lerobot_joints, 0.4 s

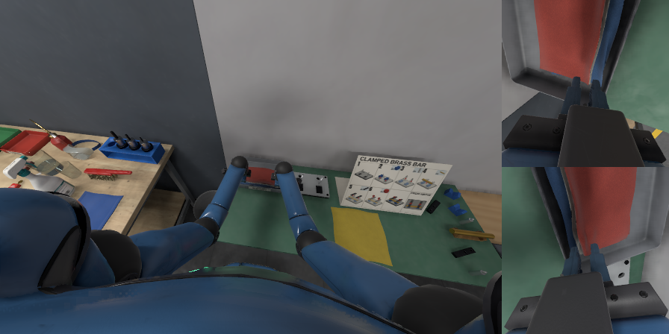R joints -18 20 72 -5 -76 -72, 600 -70 913, 29 0 -96, 96 0 29, 18. L joints -11 18 75 -3 -77 -79, 601 127 913, 28 0 -96, -96 1 -28, 18. Torso joints 815. Base. Head 9 54. Camera 102 11 1731, 58 9 -81, 15 -99 0
{"right_j1.pos": -17.7, "right_j2.pos": 20.2, "right_j3.pos": 72.0, "right_j4.pos": -5.3, "right_j5.pos": -76.3, "right_j6.pos": -71.6, "right_grip.pos": 19, "left_j1.pos": -10.9, "left_j2.pos": 18.0, "left_j3.pos": 75.3, "left_j4.pos": -3.0, "left_j5.pos": -77.0, "left_j6.pos": -79.3, "left_grip.pos": 19, "t1.pos": 815.2, "forward.pos": 0.0, "left.pos": 0.0, "turn_left.pos": 0.0, "pan.pos": 8.6, "tilt.pos": 54.4}

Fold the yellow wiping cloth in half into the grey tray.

{"right_j1.pos": -16.3, "right_j2.pos": 19.1, "right_j3.pos": 82.0, "right_j4.pos": -3.2, "right_j5.pos": -89.6, "right_j6.pos": -73.9, "right_grip.pos": 30, "left_j1.pos": -12.6, "left_j2.pos": 17.7, "left_j3.pos": 83.9, "left_j4.pos": -2.7, "left_j5.pos": -89.8, "left_j6.pos": -78.0, "left_grip.pos": 25, "t1.pos": 815.2, "forward.pos": 0.0, "left.pos": 0.1, "turn_left.pos": 0.0, "pan.pos": 8.6, "tilt.pos": 54.4}
